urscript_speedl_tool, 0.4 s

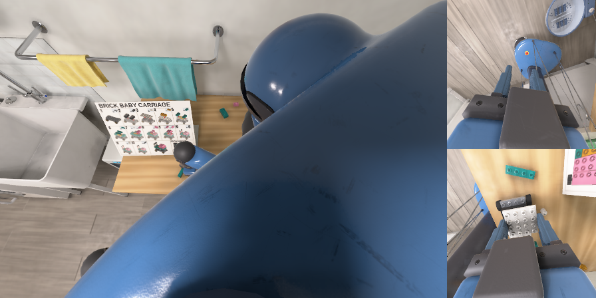R -133 732 217, 0 100 1, 4 -1 100, 63. L -328 735 -107, 0 100 0, 60 0 80, 40. Base. Head -53 66. Camera 825, 0 91 41, 100 0 0

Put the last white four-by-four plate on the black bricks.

speedl(in_tool([0.010, -0.029, 0.029, 0.00, 0.00, 0.00]), a=5) # right
rq_move(111) # right
speedl(in_tool([0.000, 0.000, 0.000, 0.00, 0.00, 0.00]), a=5) # left
rq_move(145) # left
set_base([0.000, 0.000, 0.000])
set_head([0.00, 0.00])
